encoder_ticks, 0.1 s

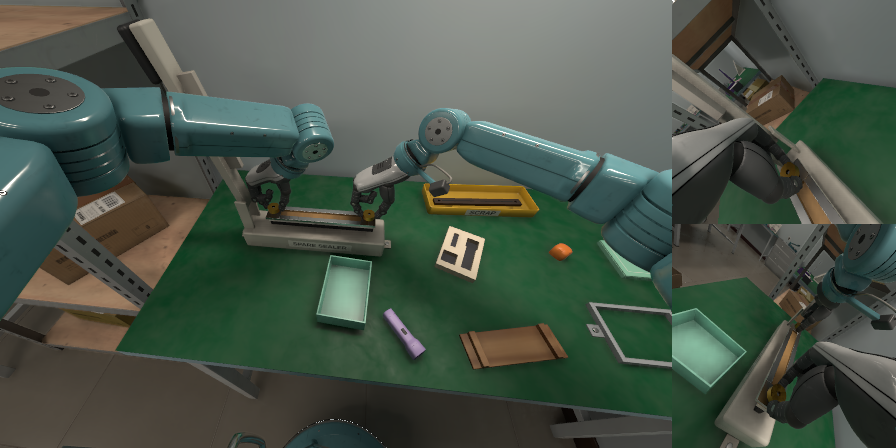R joints 88 27 -84 78 101 -59 -36, 550 -50 109, -1 -1 -100, 16 99 -2, 10, tips 15 29 124, 16 65 125, 7 44 71. L joints 105 13 -112 76 78 -101 142, 563 167 109, 1 0 -100, -17 -99 0, 10, tips 16 -29 124, 15 -64 125, 6 -43 71. Torso joints 281. Base. Camera 157 4 513, 66 3 -75, 5 -100 0
3052,2351,1093,2936,3197,1378,1643,10,15,29,124,16,65,125,7,44,71,3246,2198,775,2918,2941,896,3665,10,16,-29,124,15,-64,125,6,-43,71,281,0,0,2048

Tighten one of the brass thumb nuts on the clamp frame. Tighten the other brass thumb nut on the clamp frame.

3083,2400,1029,3077,2993,1481,2054,0,17,46,118,18,46,119,7,44,68,3277,2267,754,3066,2849,989,3536,0,17,-49,118,18,-47,119,6,-43,69,281,0,0,2048
